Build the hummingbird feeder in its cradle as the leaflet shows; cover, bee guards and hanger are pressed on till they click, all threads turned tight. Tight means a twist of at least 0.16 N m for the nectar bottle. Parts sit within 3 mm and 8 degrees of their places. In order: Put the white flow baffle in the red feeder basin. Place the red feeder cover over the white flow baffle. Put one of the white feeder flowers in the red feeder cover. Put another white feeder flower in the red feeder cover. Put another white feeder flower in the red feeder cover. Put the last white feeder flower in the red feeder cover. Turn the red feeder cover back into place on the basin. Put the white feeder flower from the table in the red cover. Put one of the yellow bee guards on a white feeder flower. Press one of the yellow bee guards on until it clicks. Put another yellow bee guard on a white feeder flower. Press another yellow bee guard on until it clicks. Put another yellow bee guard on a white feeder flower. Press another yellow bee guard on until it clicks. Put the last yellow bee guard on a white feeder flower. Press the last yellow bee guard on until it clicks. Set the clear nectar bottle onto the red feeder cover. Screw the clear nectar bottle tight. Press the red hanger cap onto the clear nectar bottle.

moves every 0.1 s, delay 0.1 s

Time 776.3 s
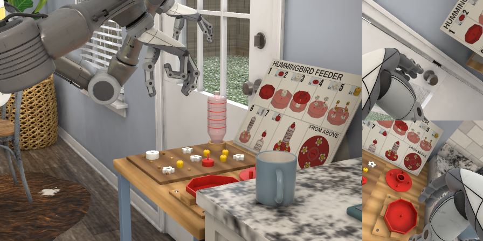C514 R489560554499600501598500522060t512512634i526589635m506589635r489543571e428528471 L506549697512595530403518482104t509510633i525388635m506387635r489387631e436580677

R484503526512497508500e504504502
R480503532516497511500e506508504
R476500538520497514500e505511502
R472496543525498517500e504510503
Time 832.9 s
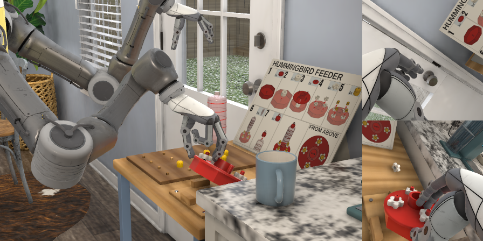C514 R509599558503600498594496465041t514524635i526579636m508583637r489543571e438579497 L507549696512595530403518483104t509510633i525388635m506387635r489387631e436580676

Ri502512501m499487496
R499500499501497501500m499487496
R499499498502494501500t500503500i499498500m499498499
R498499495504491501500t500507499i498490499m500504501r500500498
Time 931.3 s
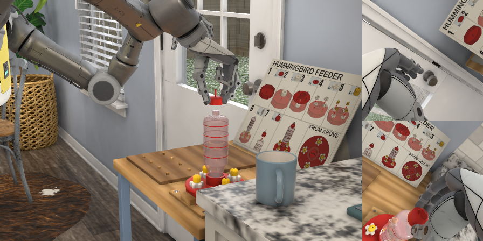C514 R516565553500600500593500537024t515529634i525570636m506568635r489547560e432487483 L507549696512595530403518483104t509510633i525388635m506387635r489387631e436580676

Rt501532488
Rt501532488
R499501501t501532488
R500508501t501532488
R500512501t501532488
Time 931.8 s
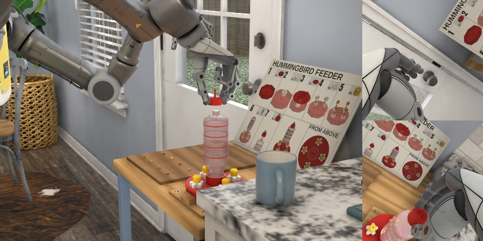C514 R516565553500600500593500537024t515529634i525570636m506568635r489547560e432487483 L507549696512595530403518483104t509510633i525388635m506387635r489387631e436580676

R500510501t501532488
R499506501t501532488
R498504501t501532488
R498504501t500532488
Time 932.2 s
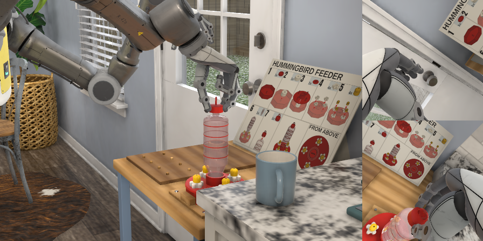C514 R517570553500600500593500537024t515529634i525570636m506568635r489547560e434489483 L507549696512595530403518483104t509510633i525388635m506387635r489387631e436580676

R499504501t500532488
R499504500t500532488
R498504500t500532488
R498505500t500532488i498481493
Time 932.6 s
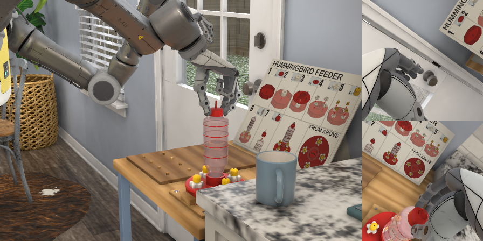C514 R517571553500600500593500537024t515529634i525570636m506568635r489547560e435489483 L507549696512595530403518483104t509510633i525388635m506387635r489387631e436580676

R498507500t500532488
R498509500t500532488
R498509500t500532488
R498509500t500533488m500486494
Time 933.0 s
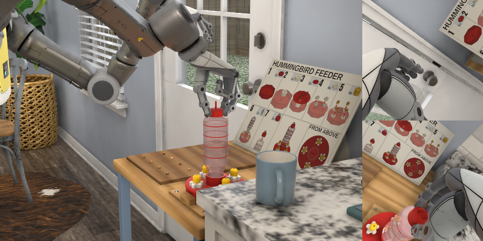C514 R517572553501600500593499537024t515528634i527569635m506568634r489547560e435490483 L506549696513595530403518483104t509510633i525388635m506387635r489387631e436580676

R498509500t503533487i496482494
R498509500t503533487
Rt503533488
Rt503533488
R498506500t502521494i498489497m500492497
R498501501t500504500i500498500m500498500
R497498501t500499500i500501500m500501500
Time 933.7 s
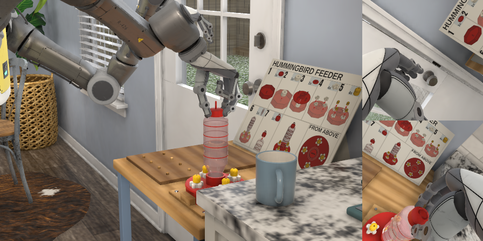C514 R517572553501600501593499537024t515528633i526570635m507567634r489547560e435490483 L506549696512595530403518483104t509510633i525388635m506387635r489387631e436580676

R497497501499500501500
Rt500500499m500501499
Ri500501500
R498497501t500497500i500504500m500504500
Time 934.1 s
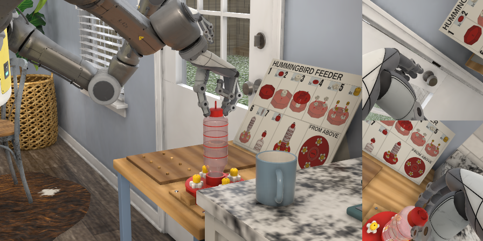C514 R517572553500600500593500537028t515526634i526572635m507569634r489547560e435490483 L507549696512595530403518483104t509510633i525388635m506387635r489387631e436580676

Rt499494500i500508500m500510501r500498504
R499495501t499491501i499511500m500515501r500497507
R499488501t498491501i499511500m500515501r500497507e500493503
R499477502t498491500i500510500m500512500r500499506e497488503
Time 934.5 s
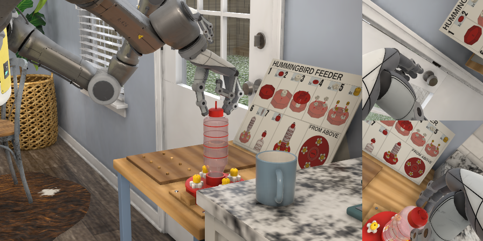C514 R517571553500600500593500537042t514521634i526579635m507579635r489545564e435489483 L507549696512595530403518483104t509510633i525388635m506387635r489387631e436580676

R498463504t498490500i500510500m500509500r500500504e494485503
R496456511t498489500i500511500m500509500r500500503e496484506
R494458526t499491500i500509500m500508500e503482512
R492468539i500506500e513482519
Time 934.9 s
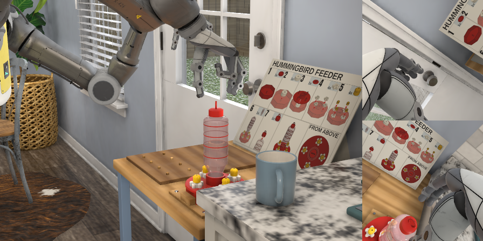C514 R516558555500600500593500537068t512508634i526593636m507593635r489544570e431484484 L507549696512595530403518483104t509510633i525388635m506387635r489387631e436580676

R492481543e518485522
R492490539e518489521
R493496529
R495498518
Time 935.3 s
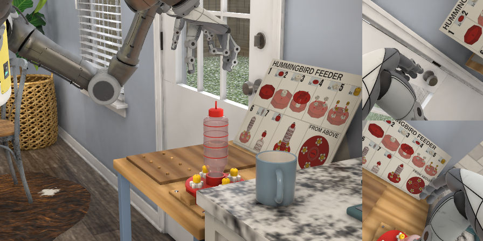C514 R513549571500600500593500537079t511503634i526599636m507598635r489543571e436478491 L507549696512595530403518483104t509510633i525388635m506387635r489387631e436580676

hold
hold
hold
hold
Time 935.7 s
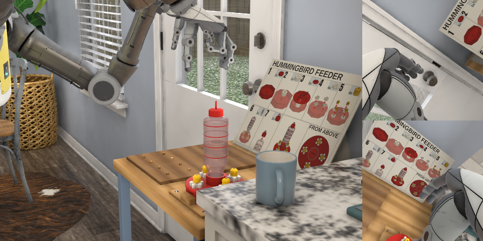C514 R512549575500600500593500537079t511503634i526599636m507598635r489543571e438477494 L507549696512595530403518483104t509510633i525388635m506387635r489387631e436580676

hold
hold
hold
hold
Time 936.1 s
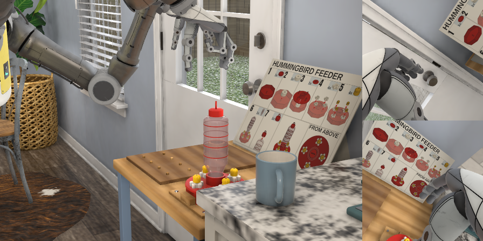C514 R512549575500600500593500537079t511503634i526599636m507598635r489543571e438477494 L507549696512595530403518483104t509510633i525388635m506387635r489387631e436580676

hold
hold
hold
hold
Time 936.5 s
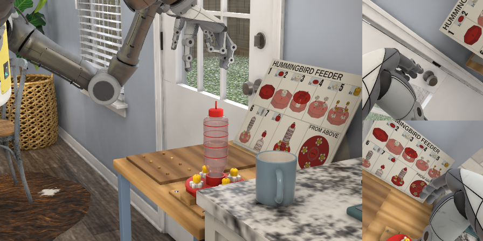C514 R512549575500600500593500537079t511503634i526599636m507598635r489543571e438477494 L507549696512595530403518483104t509510633i525388635m506387635r489387631e436580676

done
